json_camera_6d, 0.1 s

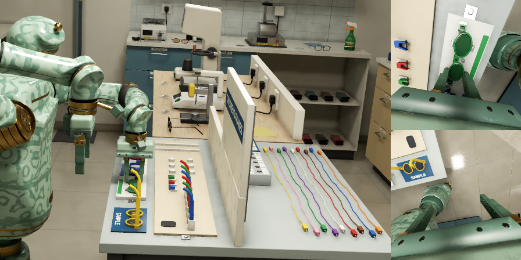R -271 74 1566, -6 96 28, 6 28 -96, 110. L -194 151 2053, -6 96 27, -100 -5 -7, 33. Base. Camera 751, 6 -96 -28
{"right": {"position": [-0.271, 0.074, 1.566], "rotation": [0.996, 0.044, 0.075, 0.060, 0.282, -0.958], "gripper": 0.110}, "left": {"position": [-0.194, 0.151, 2.053], "rotation": [0.057, 0.278, -0.959, -0.996, -0.046, -0.073], "gripper": 0.033}, "base": [0.000, 0.000, 0.000]}

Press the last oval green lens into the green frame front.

{"right": {"position": [-0.271, 0.073, 1.566], "rotation": [0.996, 0.043, 0.075, 0.060, 0.282, -0.958], "gripper": 0.110}, "left": {"position": [-0.193, 0.151, 2.053], "rotation": [0.058, 0.277, -0.959, -0.996, -0.046, -0.073], "gripper": 0.043}, "base": [0.000, 0.000, 0.000]}
